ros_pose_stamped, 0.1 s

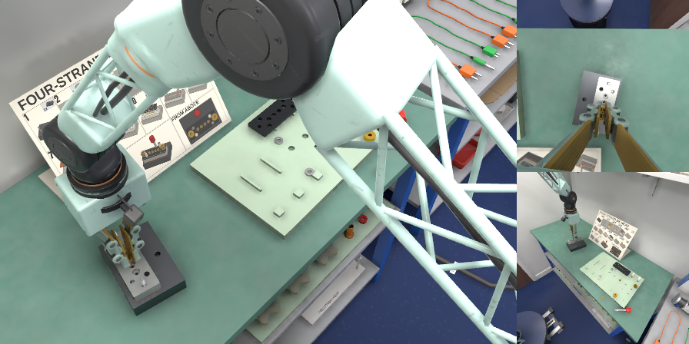R 845 151 88, 0 0 -100, 13 99 0, 8. Camera 294 377 1041, 42 -44 -79, -72 -69 0
pose: {position: {x: 0.8447, y: 0.1511, z: 0.0878}, orientation: {x: -0.066, y: -0.998, z: 0.000, w: 0.001}}
gripper: {position: 0.0083}

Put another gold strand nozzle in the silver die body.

pose: {position: {x: 0.8447, y: 0.1511, z: 0.0848}, orientation: {x: -0.066, y: -0.998, z: 0.000, w: 0.000}}
gripper: {position: 0.0186}
